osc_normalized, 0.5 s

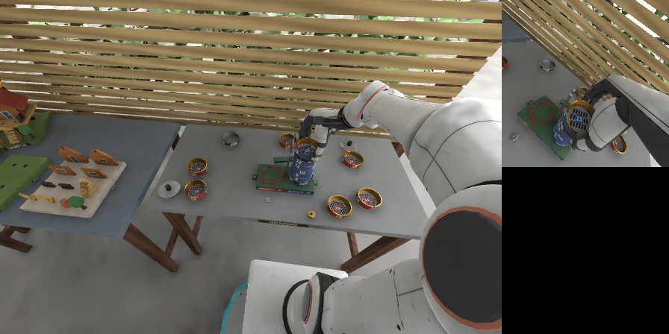R 555 17 230, -2 10 -99, 97 26 1, 83, tips 23 12 177, 34 118 178, 9 116 178, -15 61 79, -31 59 72. Base. Camera 17 166 736, 63 8 -77, 12 -99 0

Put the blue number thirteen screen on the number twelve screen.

[0.012, -0.022, -0.105, 0.000, 0.000, 0.000, 0.00, 0.000, 0.000, 0.000, 0.000, 0.000, 0.000, 0.000, 0.000, 0.000, 0.000, 0.000, 0.000, 0.000, 0.000, 0.000, 0.000, 0.000, 0.000]
